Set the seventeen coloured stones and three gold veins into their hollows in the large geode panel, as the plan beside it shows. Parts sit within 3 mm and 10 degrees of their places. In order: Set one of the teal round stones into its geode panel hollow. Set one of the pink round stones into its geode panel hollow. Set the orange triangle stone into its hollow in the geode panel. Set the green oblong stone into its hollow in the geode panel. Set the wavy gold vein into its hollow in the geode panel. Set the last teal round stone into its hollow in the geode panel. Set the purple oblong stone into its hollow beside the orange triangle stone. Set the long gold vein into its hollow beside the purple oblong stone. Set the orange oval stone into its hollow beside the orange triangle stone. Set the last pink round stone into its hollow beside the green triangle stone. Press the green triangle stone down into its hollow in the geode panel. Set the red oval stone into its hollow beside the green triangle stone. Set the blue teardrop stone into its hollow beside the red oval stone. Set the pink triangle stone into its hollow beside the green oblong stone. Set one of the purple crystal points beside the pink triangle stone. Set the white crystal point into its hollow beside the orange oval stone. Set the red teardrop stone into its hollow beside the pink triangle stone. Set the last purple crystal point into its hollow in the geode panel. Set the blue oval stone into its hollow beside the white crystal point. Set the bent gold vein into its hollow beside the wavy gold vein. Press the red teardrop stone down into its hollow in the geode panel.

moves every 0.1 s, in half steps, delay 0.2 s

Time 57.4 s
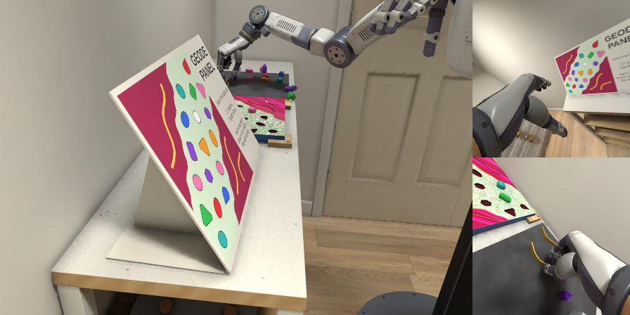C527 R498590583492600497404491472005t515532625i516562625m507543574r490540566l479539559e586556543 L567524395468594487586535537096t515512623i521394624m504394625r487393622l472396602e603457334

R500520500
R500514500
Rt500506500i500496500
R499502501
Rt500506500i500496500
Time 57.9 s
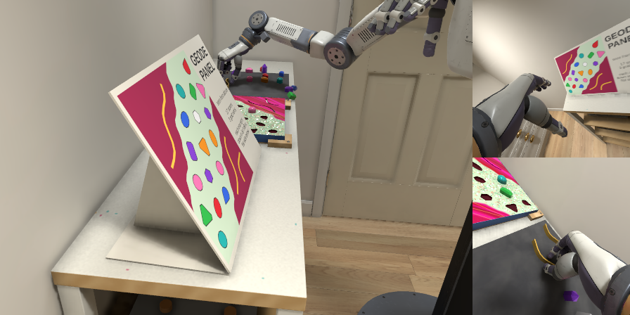C527 R498595583492600497404491472005t515532625i516562625m507543574r490540566l479539559e586557542 L567524395468594487586534537096t515512623i521394624m504394625r487393622l472396602e603457334

Rt500505500i501496500
R500500500t500505499i501496500
Ri501496500
Rt500502499i500497500
Rt500505498i500496498m500500499
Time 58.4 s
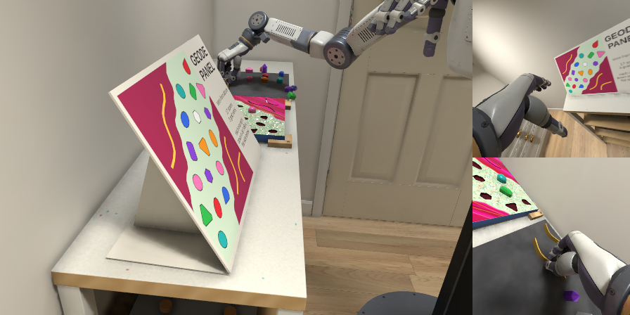C527 R498595583492600497404491472000t515540625i516556626m507543574r490540566l479539559e586557542 L567524395468594487586535537096t515512623i521394624m504394625r487393622l472396602e603457334

Rt501510497i501492496m500500497r500500498l500501498
Rt501513496i502489495r500500497l501500497
Rt501512496m500500497l501501497
Rm500500497r500500497l501501498
R500498500m500500497r500500497l501500498
